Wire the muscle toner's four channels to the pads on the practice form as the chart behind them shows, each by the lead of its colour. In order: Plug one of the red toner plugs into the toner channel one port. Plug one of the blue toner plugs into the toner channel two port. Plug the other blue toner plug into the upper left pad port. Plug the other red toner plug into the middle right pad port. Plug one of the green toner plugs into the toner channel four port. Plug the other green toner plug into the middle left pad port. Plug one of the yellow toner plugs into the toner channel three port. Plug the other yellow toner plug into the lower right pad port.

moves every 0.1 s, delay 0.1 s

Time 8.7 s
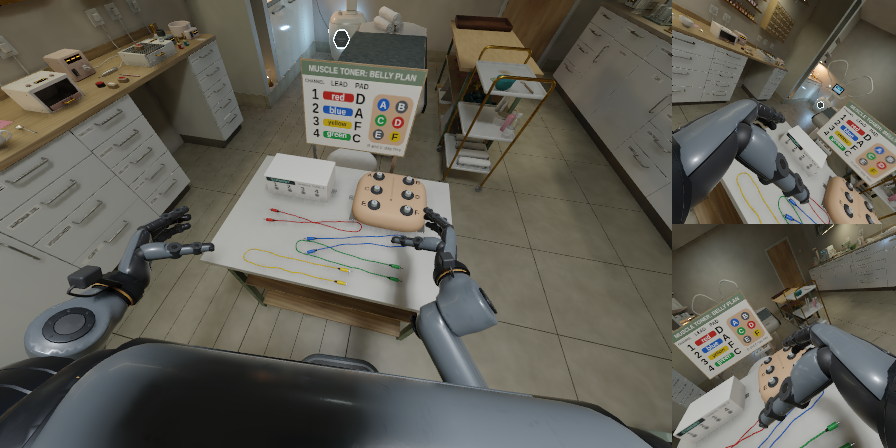C554 R547614327444540572578497562096t517487622i529606624m506607625r482607621e572612190 L426597313568534565569497428096t517513622i529394624m506393625r482393621e423585177 E507554

hold
Lm500502500
Lm500519499r501511502
Lm500544486r504542495
Li500501500m500555464r505563468
Lm500542457r504552450
Lm500519469r501525456
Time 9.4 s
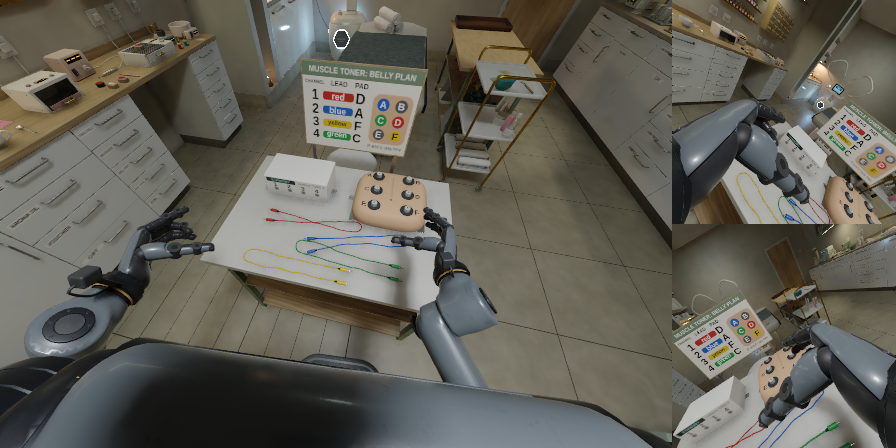C554 R547614327444540572578497562096t517487622i529606624m506607625r482607621e572612190 L426597313568534564569497428076t517513622i529395624m506446601r487448604e423585177 E507554

hold
Lm500502493r500501493
Lm500500495r500499495
Rm500498500
Rm500481499r501490501
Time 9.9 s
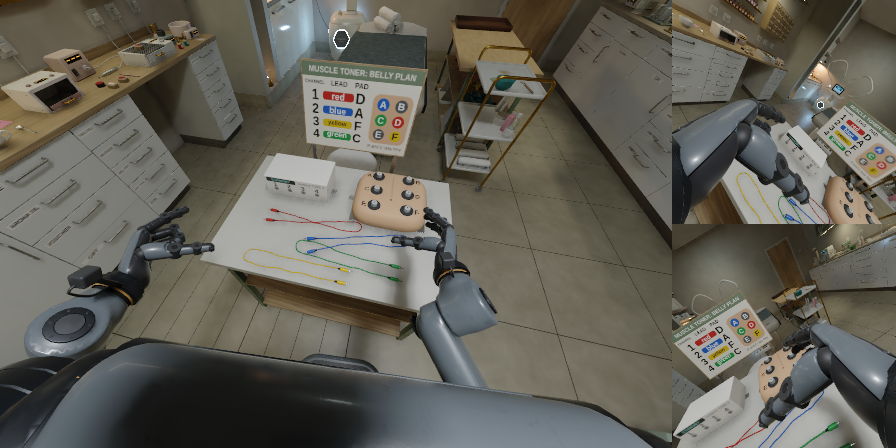C554 R547614327444540572578497562096t517487622i529606624m506607625r482607621e572612190 L426597313568534564569497428071t517513622i529395624m506456576r487460568e423585177 E507554

Rm500456486r504458495
Ri500499500m500445464r505437468
Rm500458457r504448448
Rm500481469r501476454
Rr500496476
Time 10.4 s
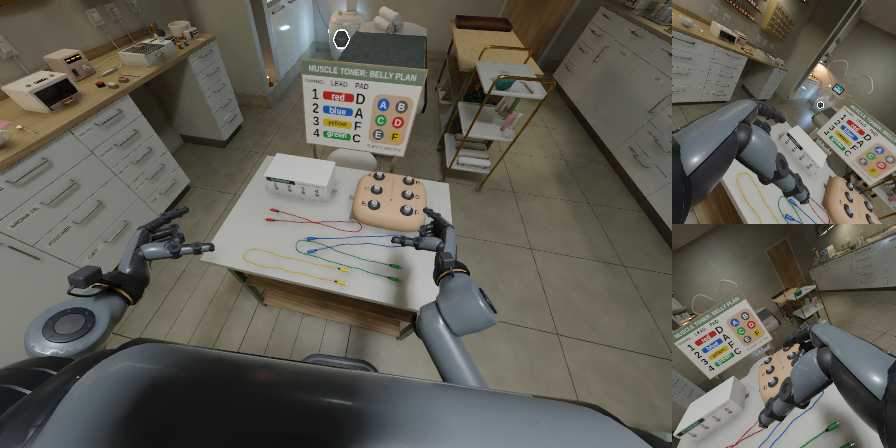C554 R547614327444540572578497562072t517487622i529605624m506546586r487541581e572612190 L426597313568534564569497428071t517513622i529395624m506456575r487460567e423585177 E507554

Rm500498493r500500492
Rm500500495
hold
L503500502500501499500
L507500506500503497500
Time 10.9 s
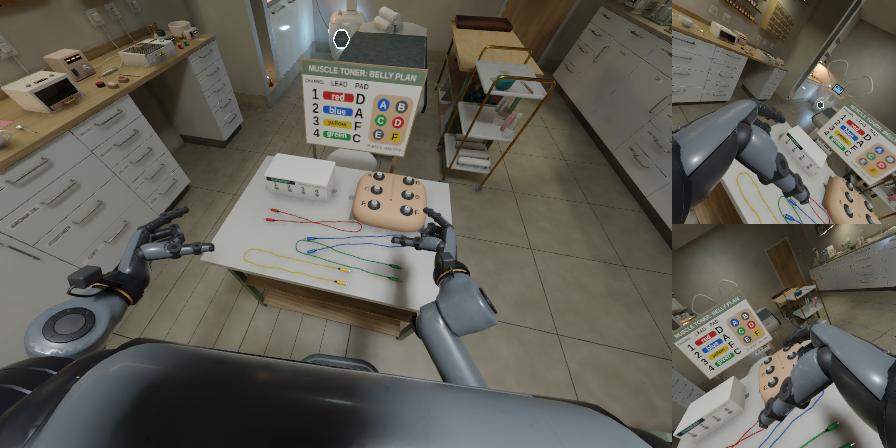C554 R547614327444540572578497562071t517487622i529605624m506544575r487540567e572612190 L426597313568534564569497428071t517513622i529395624m506456575r487460567e423585178 E507554

L512500510501505496500
L517501513501507495500
L522501516501508494500
L526499518500510493500
L530499520499512492500
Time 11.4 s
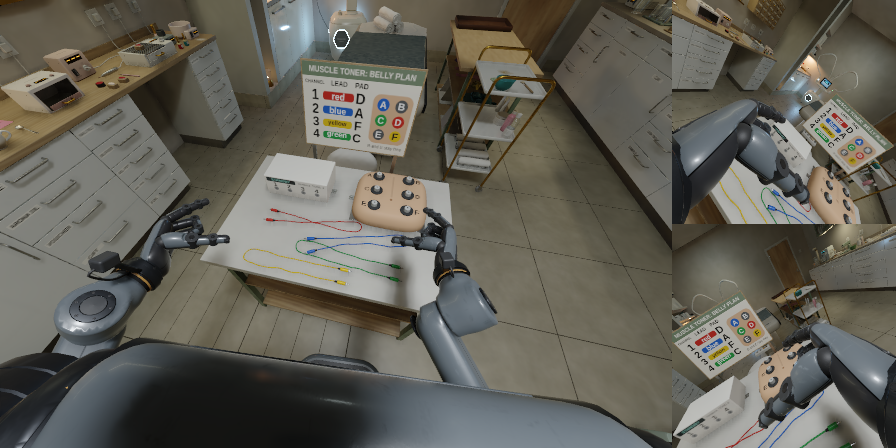C554 R547614327444540572578497562071t517487622i529605624m506544575r487540567e572612190 L436597319578527556560492420071t517513622i529395624m506456575r487460567e417590184 E507554

L533499522499514493500e469515536
L536498523499515494500e467513542
L538497522498516495500e468511547
L539496522496516496500e468508552
L538496522495516499500e469503557
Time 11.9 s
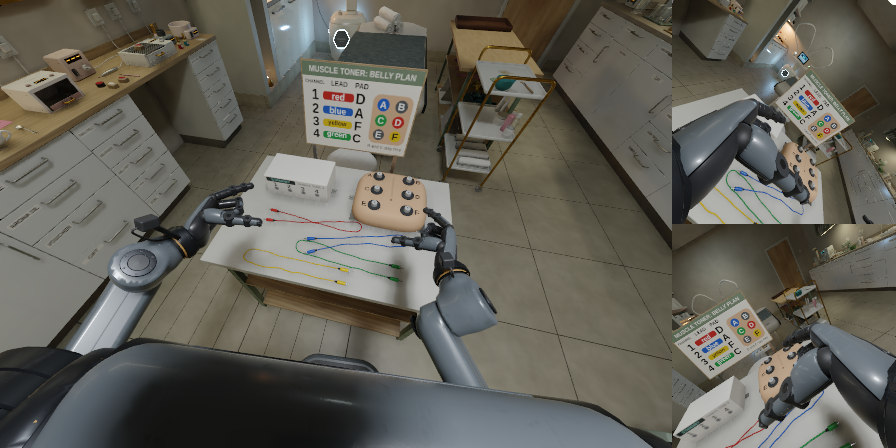C554 R547614327444540572578497562071t517487622i529605624m506544575r487540567e572612190 L455595330593518532534484407071t517513622i529395624m506456575r487460567e401598204 E507554

L535496523495515501500e470497561
L530496524495513504500e472490562
L526495525495511506500e475482563
L520494526495509509500e478475561
L512492528495507511500e481468558
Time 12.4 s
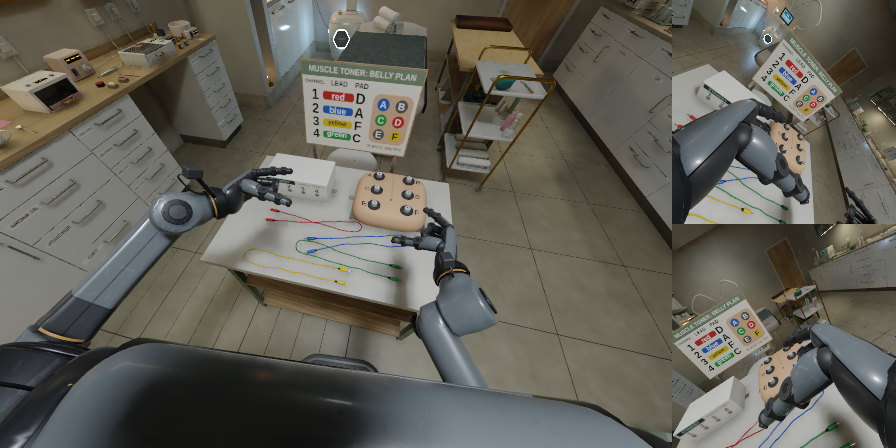C554 R547614327444540572578497562071t517487622i529605624m506544575r487540567e572612190 L472594342597525506512476404071t517513622i529395624m506456575r487460567e386595236 E507554

L506491528495504513500e484461553
L504497522496502517500e487455546
L500505515496501522500e489449539
L490508514497498525500e491445531
L478504516499494525500e494446522
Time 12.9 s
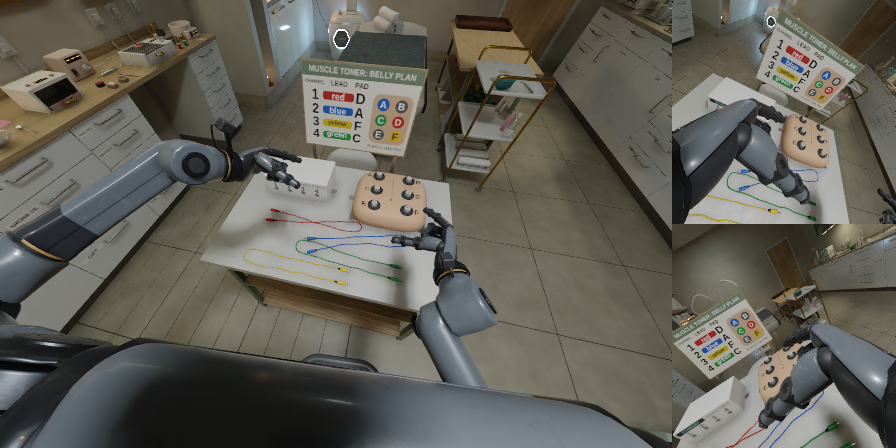C554 R547614327444540573578497562071t517487622i529605624m506544575r487540567e572612190 L474594353584553497514471405071t517513622i529395624m506456575r487460567e378574263 E507554

L467499519501490524500e496449513
L458493521502488522500e498451507
L454487521503486519500e500455502
L451482520505485517500e501460497
L452478517505485514500e501464492
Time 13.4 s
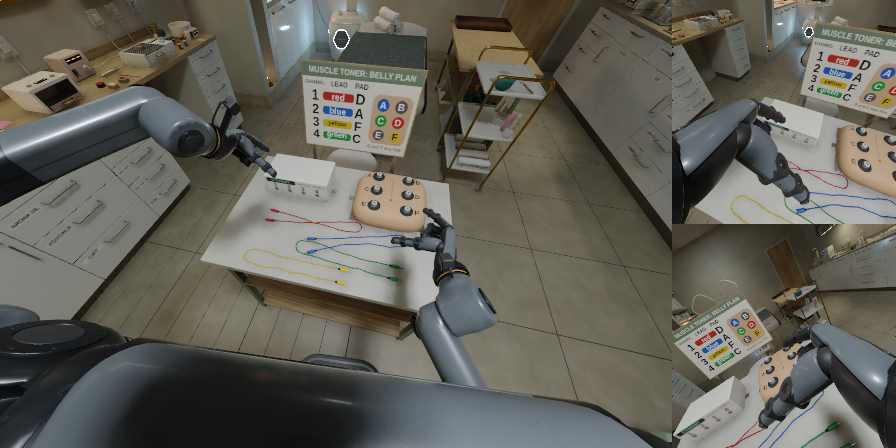C554 R547614327444540572578497562071t517487622i529605624m506544575r487540567e572612190 L452593365556582514543485411071t517513622i529395624m506456575r487460567e377548270 E507554

L455477513505486511500e501469489
L459478510505487509500e501476489
L465481507505489508500e501482490
L473483505504491506500e501487492
L481488503502493504500
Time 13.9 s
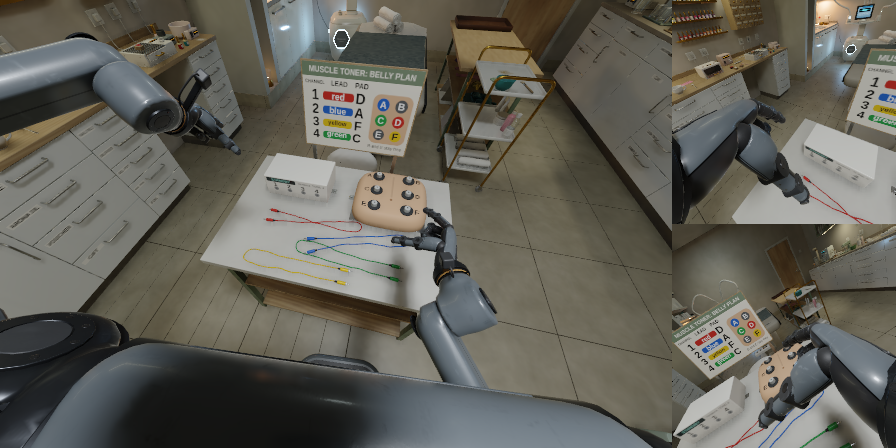C554 R547614327444540572578497562071t517487622i529605624m506544575r487540567e572612190 L430582371535588533564503423071t517513622i529395624m506456575r487460567e377532265 E507554

L489493502501496502500
hold
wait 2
L500500500
R499498501501498497500
R496496502503496493500
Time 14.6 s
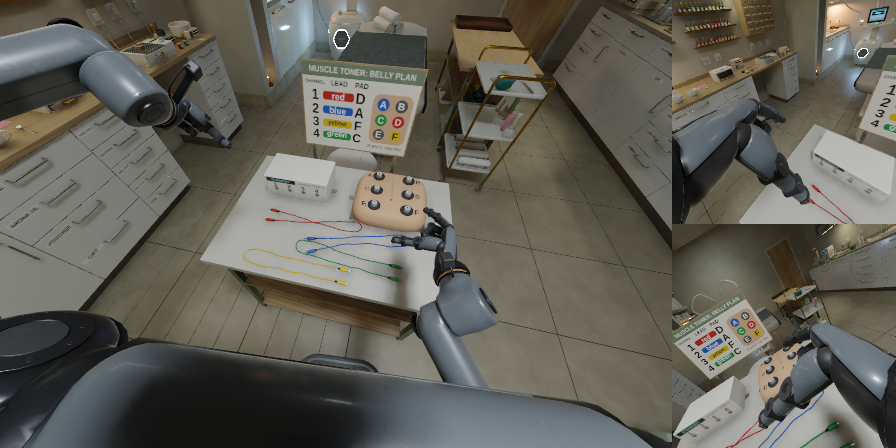C554 R547614327444540572578497562071t517487622i529605624m506544575r487540567e572612190 L426579372532588536568506426071t517513622i529395624m506456575r487460567e377530263 E507554

R493494504504494488500
R491492505506491482500e511500508
R488490506509488477500e514500510
R486489506511486472500e518499513
R484488506513485467500e523498517
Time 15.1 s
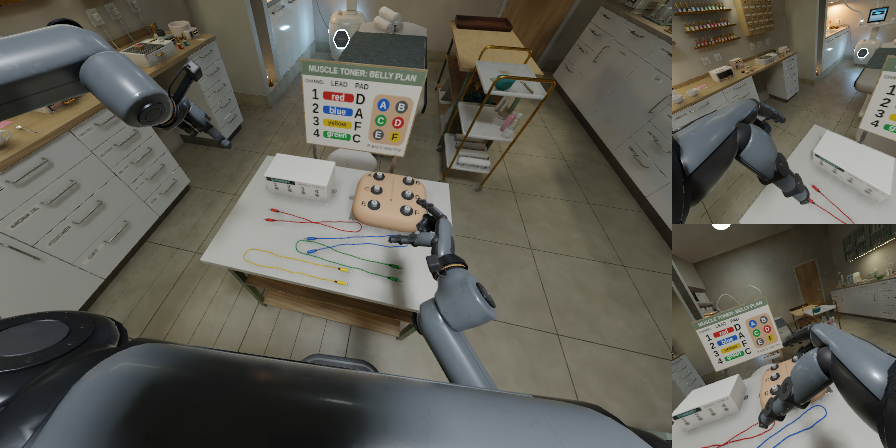C554 R543610329446548569564471571071t517487622i529605624m506544575r487540567e578612194 L425579372532588536568506426071t517513622i529395624m506456575r487460567e377530263 E507554

R482487506515483462500e526497520
R481487506518481457500e529495523
R481488505521481453500e530492525
R481490504523481450500e531489527
R482492504526480446500e532485529
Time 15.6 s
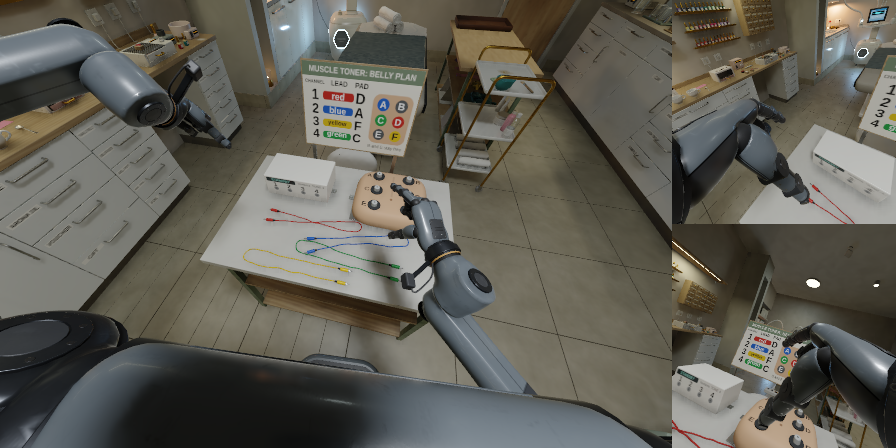C554 R534604332467561572500424565071t517487622i529605624m506544575r487540567e592610205 L426579372532588536567505426071t517513622i529395624m506456575r487460567e377530263 E507554

R485494504529479443500e533481531
R488496505532479441500
R492497505535479440500
R496499506537478438500
R501501507538477437500e528465530
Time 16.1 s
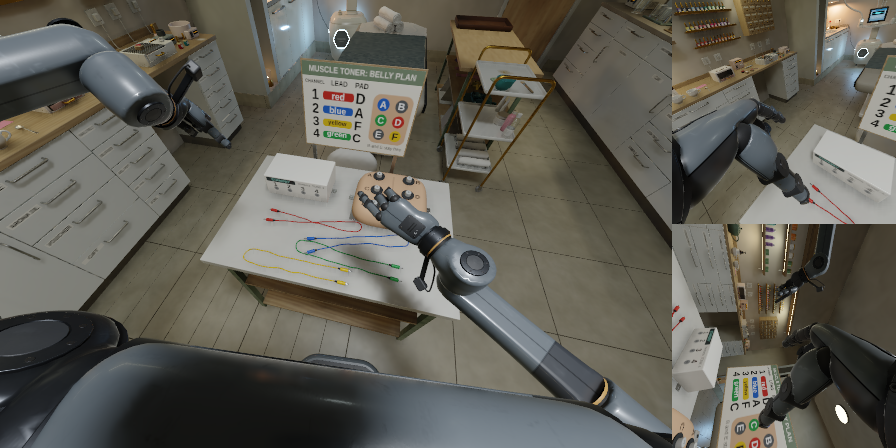C554 R527600336492534594410456508071t517487622i529605624m506544575r487540567e609600221 L425579372532588536567506426071t517513622i529395624m506456575r487460567e377530263 E507554

R507502508538476437500e526460528
R513503509538476438500e523458524
R519503510537475438500e519457522
R525503511535474439500e517455518
R532502513532474440500e514454514
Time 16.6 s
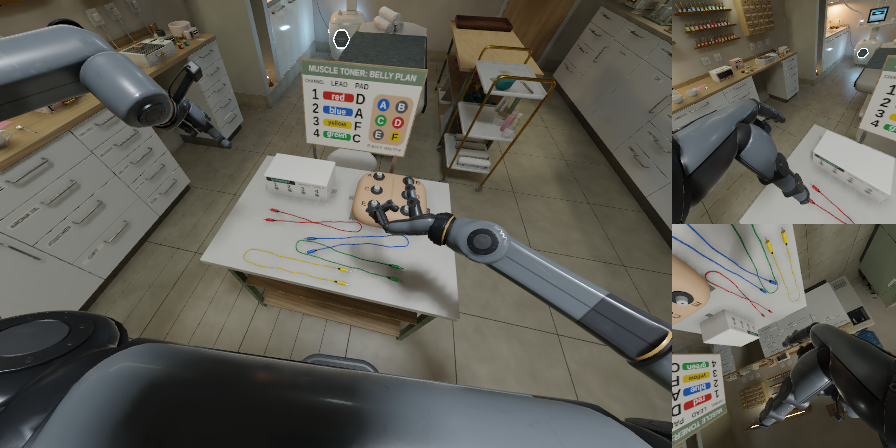C554 R531599340460488591434573481071t517487622i529605624m506544575r487540567e621579235 L425579372532588536568506426071t517513622i529395624m506456575r487460567e377530263 E507554

R540500515529475441500e510454511
R546497515525476443500e507455507
R551493514521477445500
R554489513516480447500
R556485512512483450500
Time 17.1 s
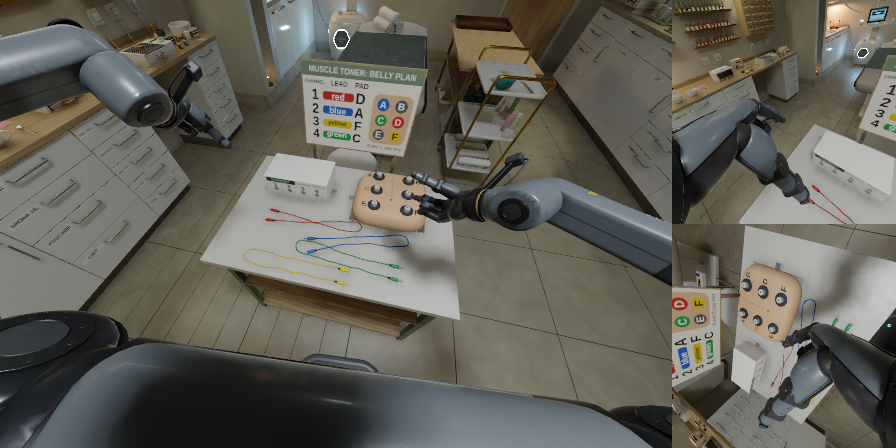C554 R552600346422518560537590521071t517487622i529605624m506544575r487540567e627555239 L425579372532588536568506426071t517513622i529395624m506456575r487460567e377530263 E507554

R558481510509484453500
R557478508506487457500e498468493
R554476505503490462500
R550474503502492466500
R544475500500494471500
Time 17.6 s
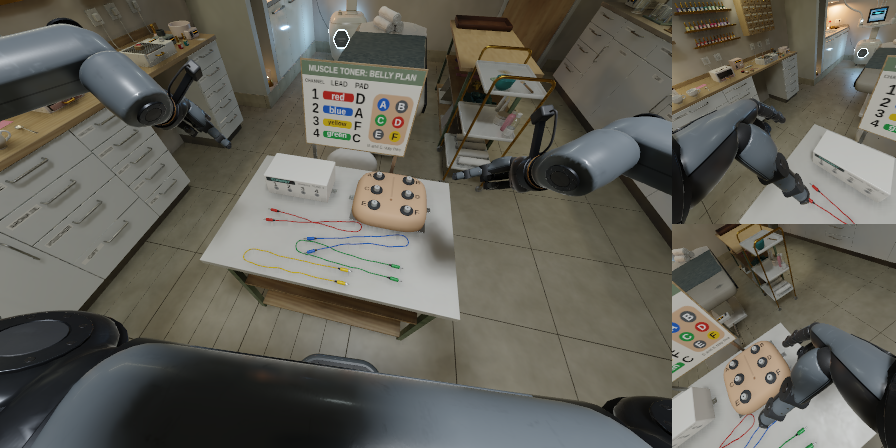C554 R583591350445569547582532548071t517487622i529605624m506544575r487540567e626538236 L426579372532588536567506426071t517513622i529395624m506456575r487460567e377530263 E507554

R537478499499496476500
R530481498499498481500
R523485498499498486500
R515489499499499491500
R507495500
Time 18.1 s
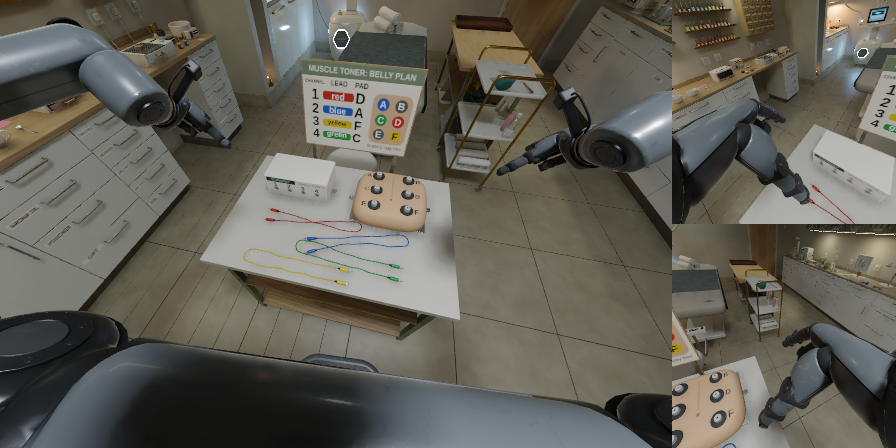C554 R603580350475587543584497554071t517487622i529605624m506544575r487540567e625531232 L425579372532588536567506426071t517513622i529395624m506456575r487460567e377530263 E507554

R502499500500500499500
hold
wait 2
B500500502
B500500510
B500500523
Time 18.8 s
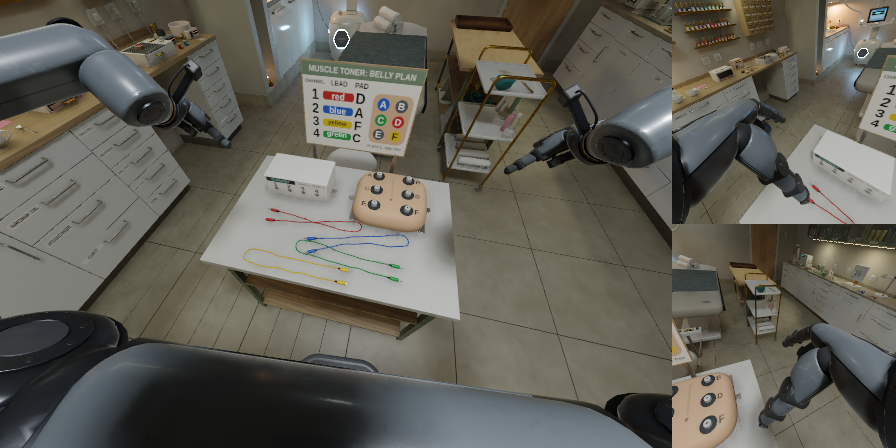C554 R605579350478588543584494555071t517487622i529605624m506544575r487540567e625530231 L425579372532588536567506426071t517513622i529395624m506456575r487460567e377530263 E507554

L499500500 B500500537
R497499501 L497500499 B500500549
R497499501500500499500 B500500557
R498499500 B500500565
R499500500 B500500572
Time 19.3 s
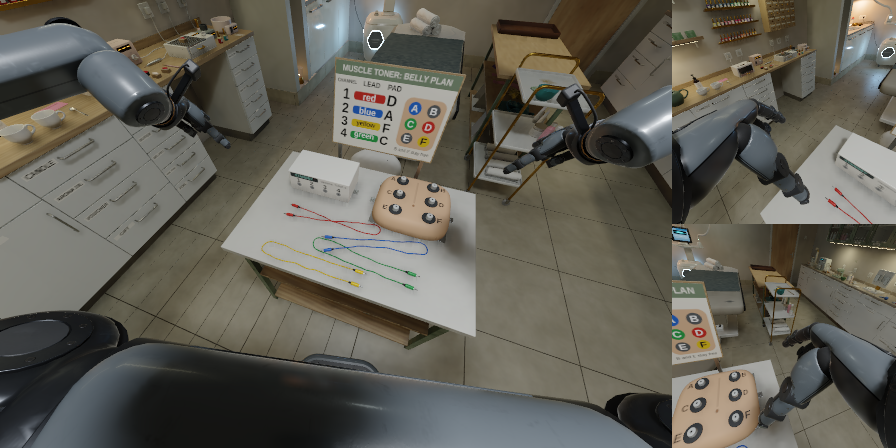C554 R605579350478588543584494555071t517487622i529605624m506544575r487540567e625531231 L425579372532588536568506426071t517513622i529395624m506456575r487460567e377529263 E507554

L500500499 B500500577
B500500578
L499500500 B500500579
B500500579
B500500575
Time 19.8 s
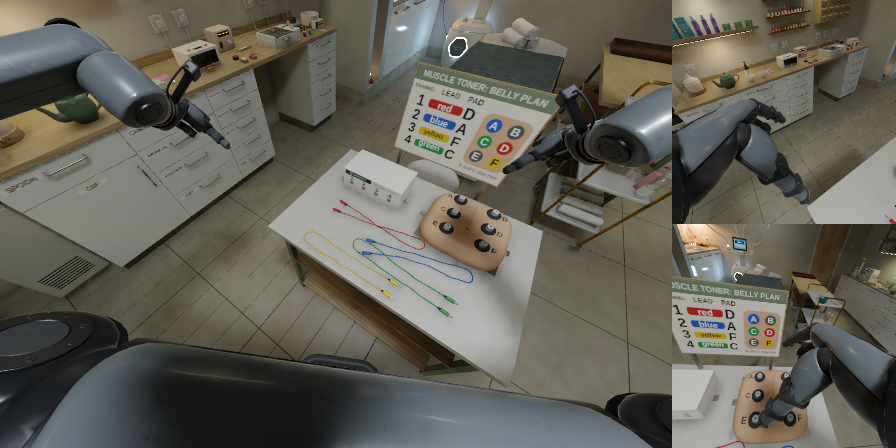C554 R605579350478588543584494555071t517487622i529605624m506544575r487540567e625531232 L425579372532588535568505426071t517513622i529395624m506456575r487460567e377529262 E507554

B500500568
B500500558
B500500549
R501500499 B500500539
R501500499 L502500500 B500500527
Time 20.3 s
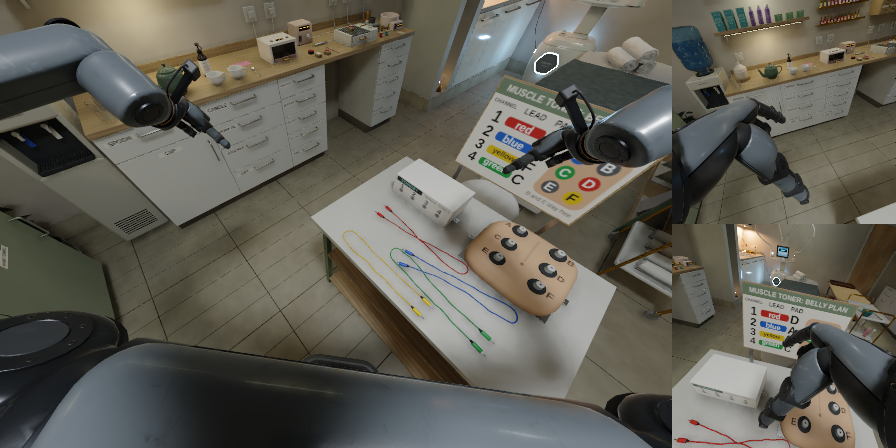C554 R605579350479588543584494555071t517487622i529605624m506544575r487540567e625531232 L425579372532588536567505426071t517513622i529395624m506456575r487460567e378529262 E507554

R502500499 B500500514
L503499501 B504500504
R502500499 L502499500 B517500499
B532500498
B541500499
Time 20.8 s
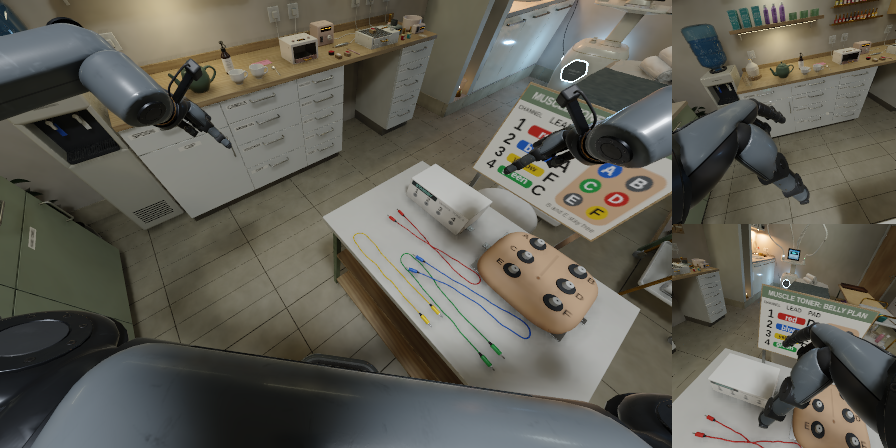C554 R605578350479588543584494555071t517487622i529605624m506544575r487540567e625531233 L426578373532588536567506426071t517513622i529395624m506456575r487460567e378530265 E507554

B539500500
B527500500
hold
hold
L498493486502500500500
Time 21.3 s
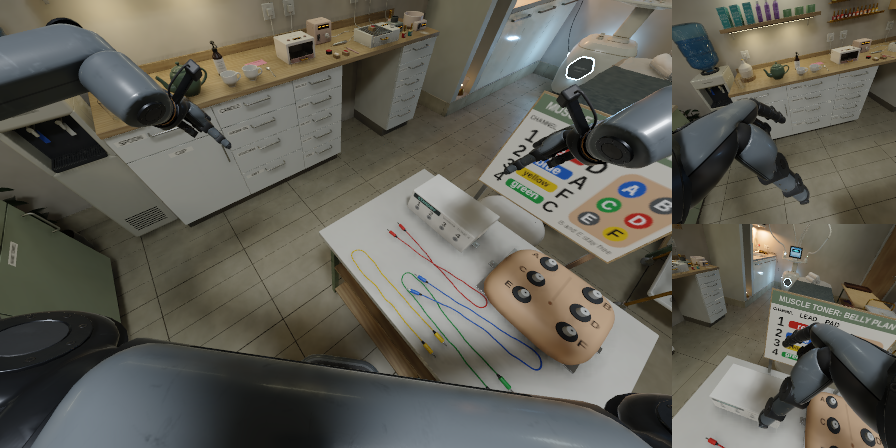C555 R605580348478588541584495555071t517487622i529605624m506544575r487540567e624530226 L425580371532588534567504426071t517513622i529395624m506456575r487460567e377529258 E507554

hold
hold
hold
hold
hold
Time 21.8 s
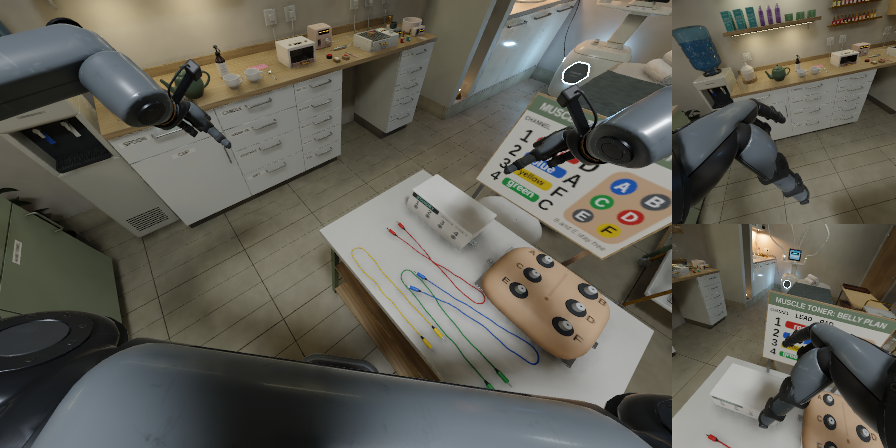C554 R605579349478588543584494555071t517487622i529605624m506544575r487540567e625530231 L426579372532588536567506426071t517513622i529395624m506456575r487460567e377530263 E507554

hold
hold
R500501500 L500501500
R500507504e500505500 L500507504e500505500
R500512503e500511500 L501512503e500511500
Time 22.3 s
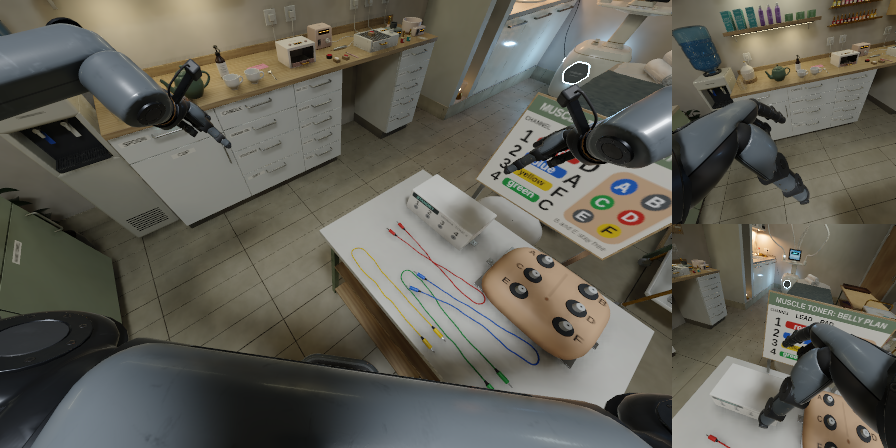C554 R605579350479588543584494555071t517487622i529605624m506544575r487540567e625530232 L425578373532588536567506426071t517513622i529395624m506456575r487460567e378530264 E507554

R500516500e500518500 L500516500e500517500
R500521498e500521500 L500521498e500521500
R500526498e500524500 L500526498e500524500
R500527500e500524500 L500528500e500525501
R500527501e500524500 L500527501e500524500
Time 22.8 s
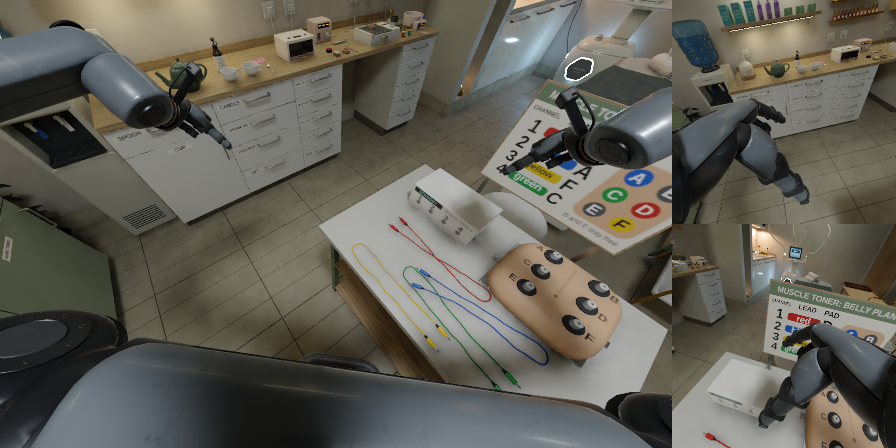C554 R605579350478588543584494555071t517487622i529605624m506544575r487540567e625531232 L426579372532588536567506426071t517513622i529395624m506456575r487460567e377530264 E507554

R500523501e500523500 L500523501e500523500
R500523500e500523500 L500522500e500523500
R500521499e500523500 L500521499e500523500
R500522499e500523500 L500522499e500523500
R500523500e500522500 L500523500e500522500
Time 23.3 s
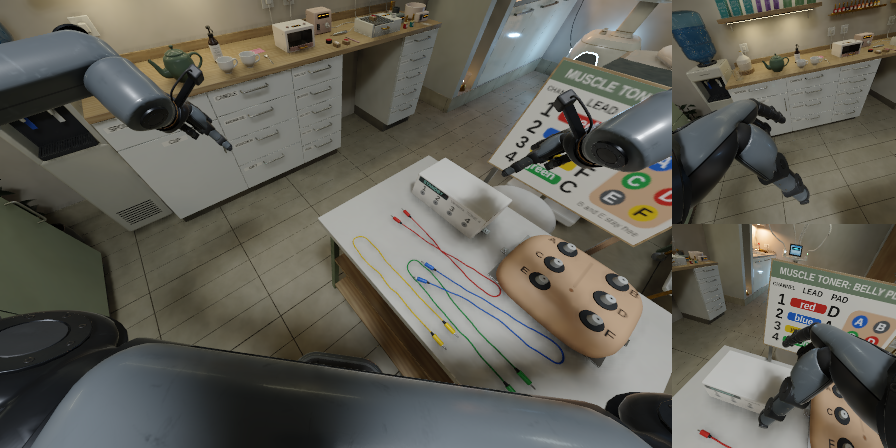C554 R605580350478588543584494555071t517487622i529605624m506544575r487540567e625531232 L425580372532588536567506426071t517513622i529395624m506456575r487460567e377530263 E507554

R500521501e500522500 L500521500e500522500
R500521500e500522500 L500521500e500522500
R500522499e500521500 L500522500e500521500
R500518500e500521500 L500519500e500521500
R500513500e500519499 L500513500e500519499
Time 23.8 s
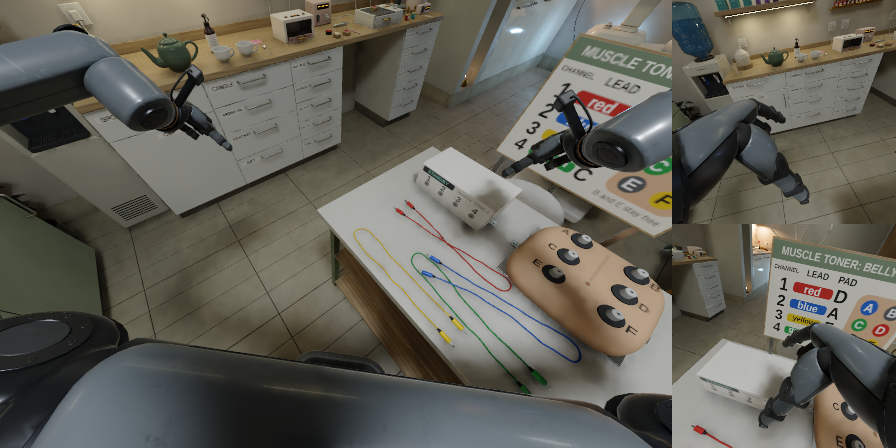C554 R605581350478588543584494555071t517487622i529605624m506544575r487540567e625531232 L425581372532588536567506426071t517513622i529395624m506456575r487460567e377530263 E507554

R500508500e500511499 L500507500e500511499
hold
hold
hold
hold
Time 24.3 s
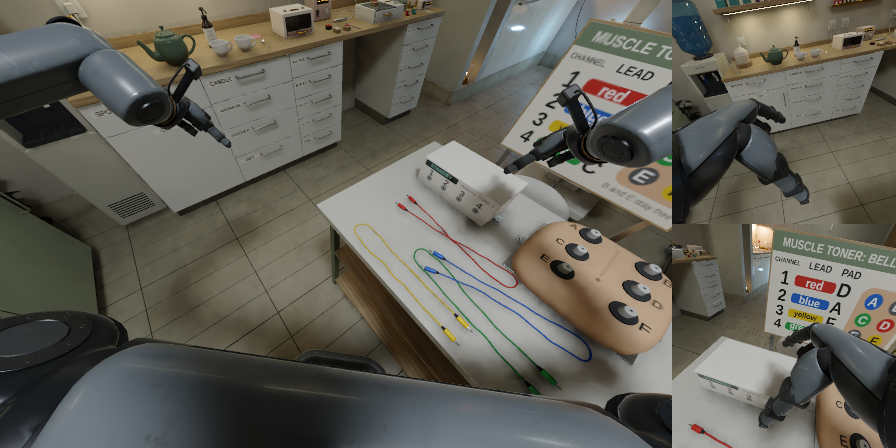C554 R605579350478588543584494555071t517487622i529605624m506544575r487540567e625530231 L426579372532588536567506426071t517513622i529395624m506456575r487460567e377530263 E507554

L500501500
E490496
E465487
E432475
E404465
E392461
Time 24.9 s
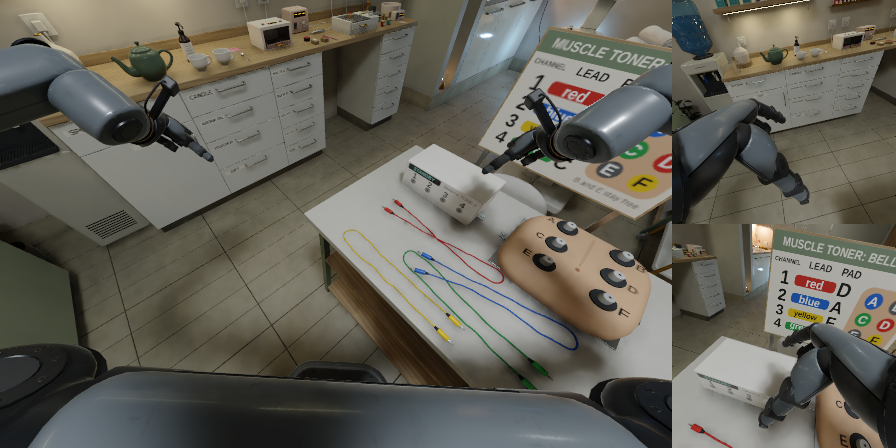C552 R590580361474588540577494564071t517487622i529605624m506544575r487540567e624531246 L409580362527588539576506435071t517513622i529395624m506456575r487460567e374531248 E500552

E401464
E429474
hold
hold
hold
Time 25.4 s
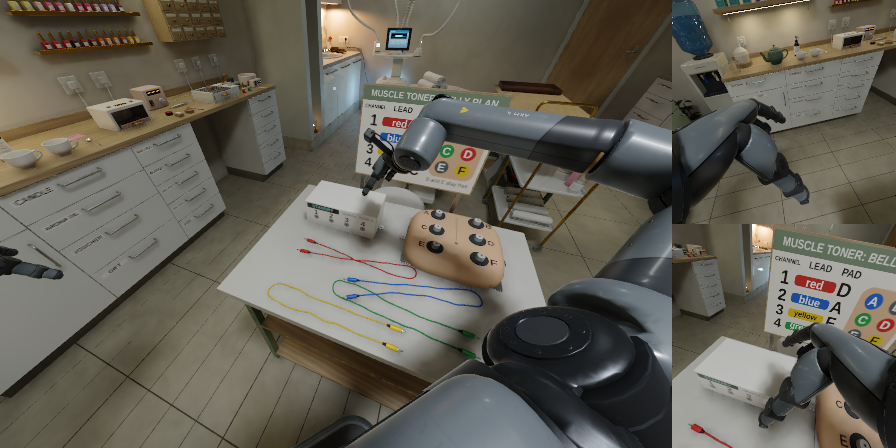C542 R523584386459588524540494591071t517487622i529605624m506544575r487540567e603535297 L360583307507588547597506475071t517513622i529395624m506456575r487460567e379535189 E474542

hold
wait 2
Ri500499501
R496505499499501500500t500506502i499489502
R490511498499502500500t500511502i499483500
R481522498498504499500t500512502
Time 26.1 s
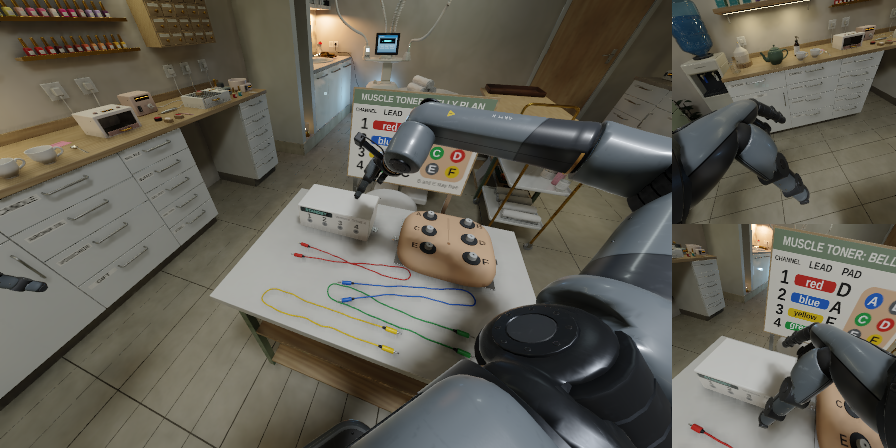C542 R519584386458588523539495592068t517488622i529602625m506544575r487540567e602536300 L358583304506588547597506477071t517513622i529395624m506456575r487460567e379535187 E473542

R474532497496506498500t500511499i499490492
R468538496495507498500t500509494i500490486
R465542496495508498500t500510490i499490486
R465542496495508498500t500512485i499490491
R465542495495509498500t500511488i499490497
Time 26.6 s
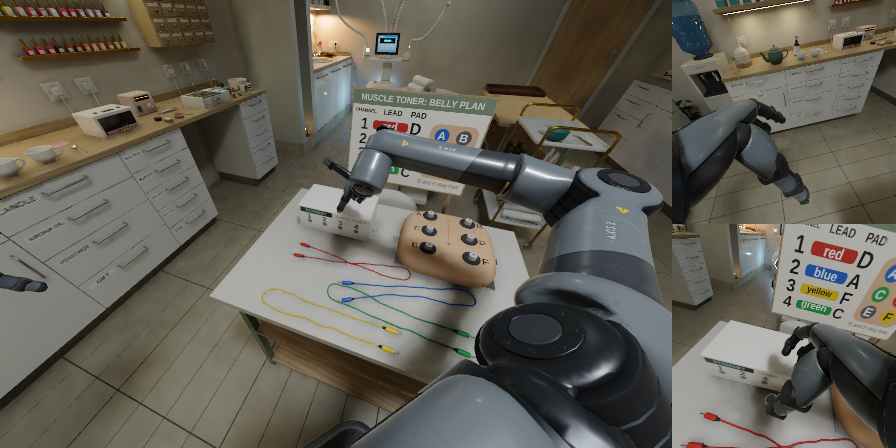C542 R505602384463591521549500587038t517507619i527579612m506544575r487540567e592553314 L358584304506588547597506477071t517513622i529395624m506456575r487460567e379535187 E473542

R465542495494509498500t500510493i499489500
R464543494494509498500t500510498i500495500
R465543495494509498500t500511500i500495500
R467541496494509498500t500501500i500498499
R472540496495508499500t501505498i500491496m500500497r500500498
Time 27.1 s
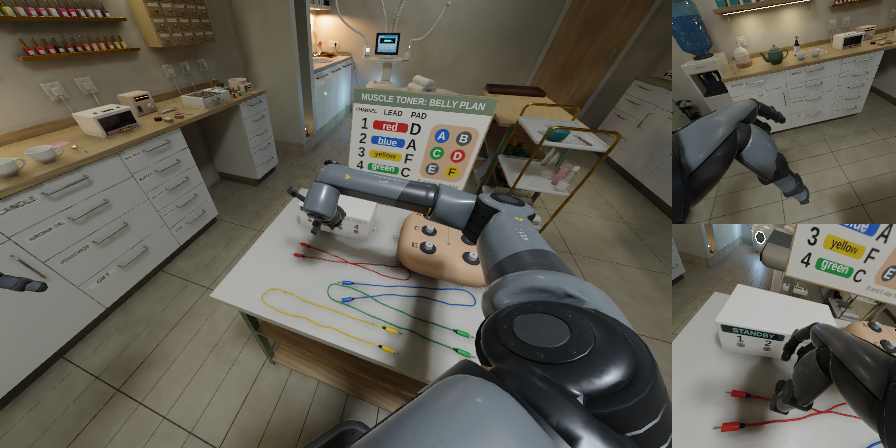C542 R486625382469594515563508578015t517524608i526567609m506544575r487540567e570571326 L358584304506588547597506477071t517513622i529395624m506456575r487460567e380535187 E473542

R480535496497506499500t500499500i500499500m500499500r500501500
R489528498t500502500m500500501
R496519500500502500500t500501501i500501502r500500501
R500510500t500508497i499492497m500500498r500500498
Rt500502500i500501500m500499500r500499500
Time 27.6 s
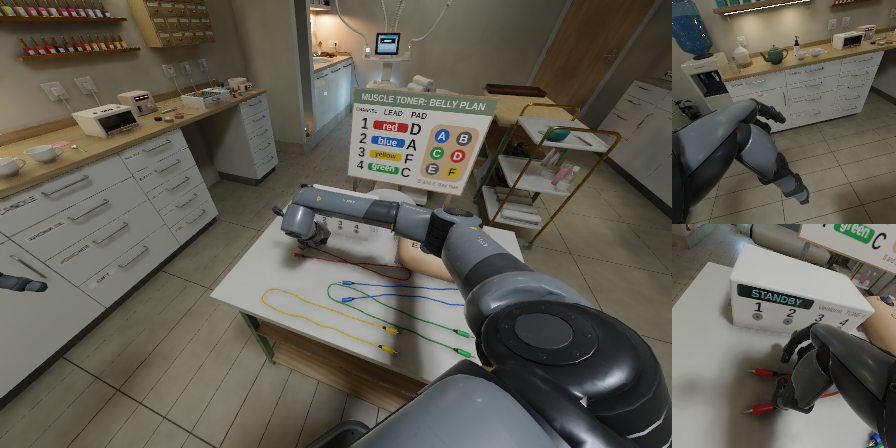C542 R477642380472595513570511571011t518526608i525564609m506544575r487541567e556580327 L358584304506588547597506477071t517513622i529395624m506456575r487460567e380535187 E473542

Ri500503501m500500501
Rm500500501r500500501
hold
hold
R498503502
R496507504
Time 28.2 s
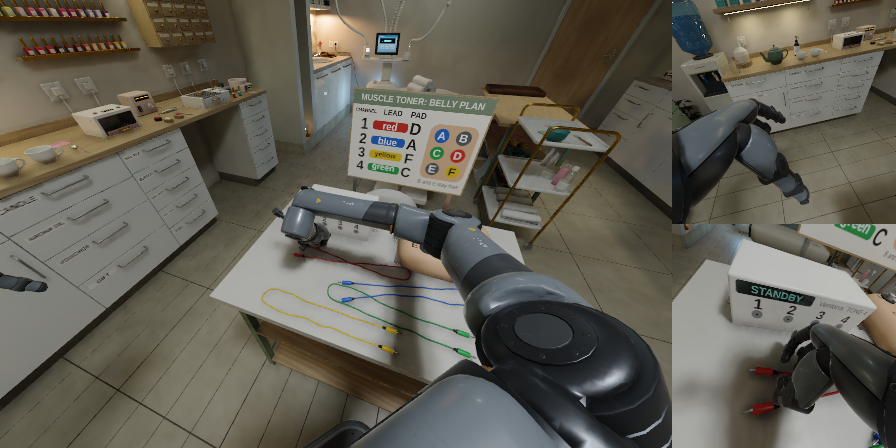C542 R477642380472595513570511571009t518529608i526564609m506544575r487540567e556580327 L358584304506588547597506477071t517513622i529395624m506456575r487460567e380535187 E473542

R493511506
R492513507
R495512505
R497510502
R500508501
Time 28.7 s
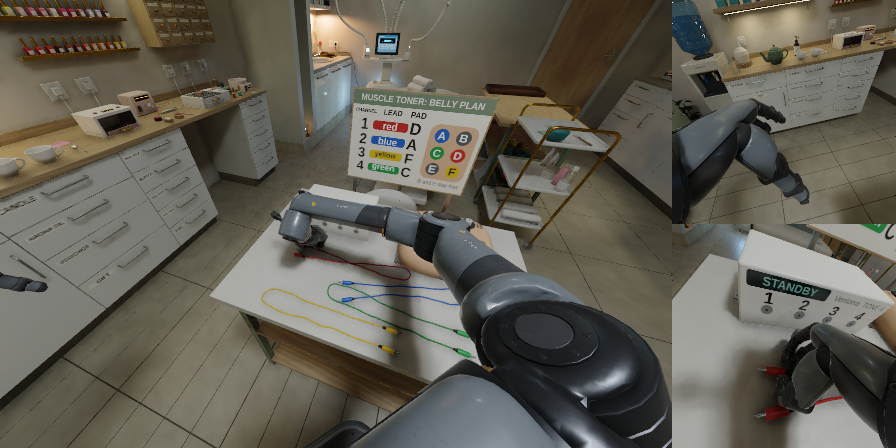C542 R474648383472595513570511571009t518529608i526564609m506544575r487540567e551582327 L358584304506588547597506477071t517513622i529395624m506456575r487460567e380535187 E473542

R500507500
R500507499
Rt500503500i500499501
Rt500505500i500497501
hold
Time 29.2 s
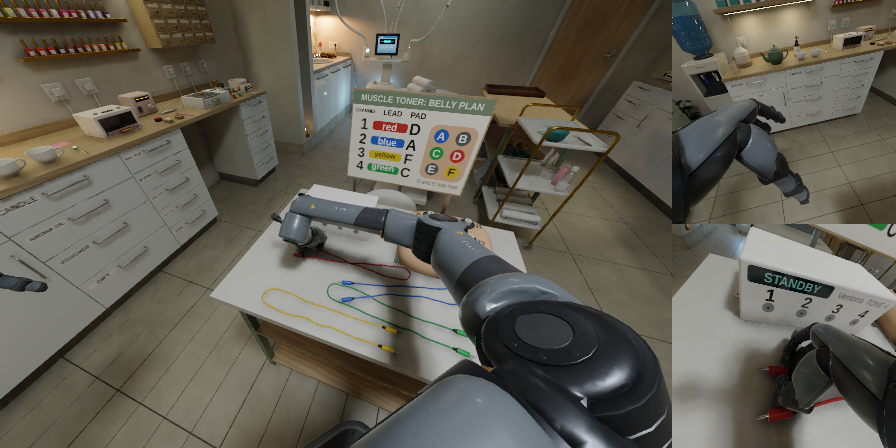C542 R473649384472595514570510571008t518529607i525563608m506544575r487540567e551583327 L358584305506588548597506477071t517513622i529395624m506456575r487460567e379535187 E473542

Ri500497501
Ri500497501
Ri500497501
Rt499502500i499497501
Rt499499500i500501501
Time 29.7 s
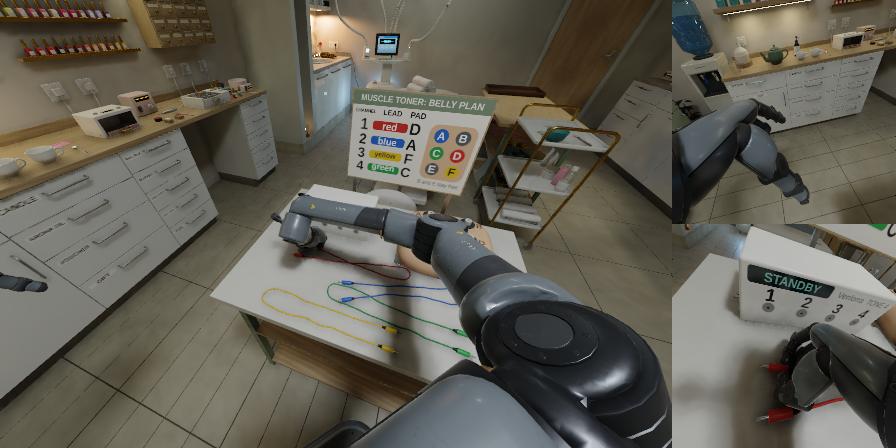C542 R473649384472595514570510571001t518533607i525559608m506544575r487540567e551583327 L358584305506588548597506477071t517513622i529395624m506456575r487460567e379535187 E473542

Rt500502499i500499500m500500498r500500499
Rt501505498i500496498m500500497r500500497
Rt501506498m500500497
Ri499495499m500500497r500500497
Rt500506498m500500497r500500497
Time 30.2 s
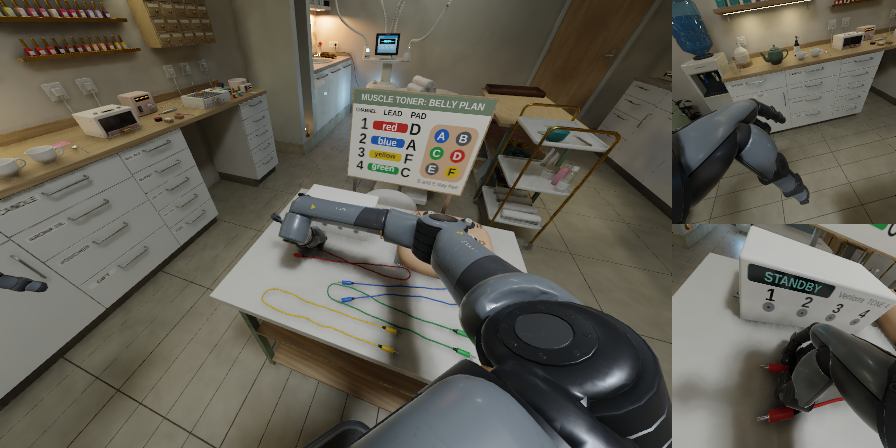C542 R473649384472595514570510571000t518534606i525558607m506544572r487540564e551583327 L358583304506588547597506477071t517513622i529395624m506456575r487460567e379535187 E473542

Rm500500497r500500497
Rm500500497r500500497
hold
R500502499t501508497i499493497m500500497r500501497
R500496499499500500500i499492497m500500497
